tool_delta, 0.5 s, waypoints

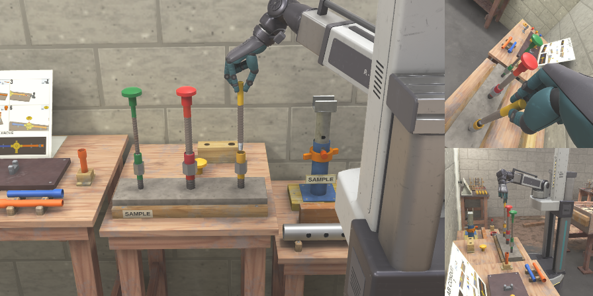R 42 449 1325, 0 100 -1, -100 0 5, 8, tips 14 36 122, 23 58 122, 6 59 123, -8 29 64, -17 31 56. Base. Camera 1566, -1 43 90, 100 2 0

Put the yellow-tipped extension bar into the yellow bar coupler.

R500500513500500500492t501518492i499493498m499488495r500500499l501500501 B500500500
